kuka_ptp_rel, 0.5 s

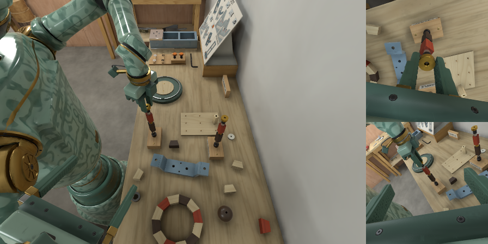R joints -2 51 73 136 -85 111 -31, 261 -328 392, 54 77 -33, 73 -63 -28, 110. L joints 121 6 -101 100 -95 95 -165, 379 -40 235, -1 1 -100, 72 69 0, 24. Torso joints 337. Base. Camera 367 -473 705, 19 56 -81, 95 -32 0

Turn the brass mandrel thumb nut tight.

R: PTP_REL {A1 0.02, A2 0.01, A3 0.02, A4 0.03, A5 0.02, A6 -0.01, A7 0.05}
L: PTP_REL {A1 -0.01, A2 0.05, A3 0.02, A4 -0.02, A5 0.05, A6 0.07, A7 -0.08}
L: GRIP(51.4)
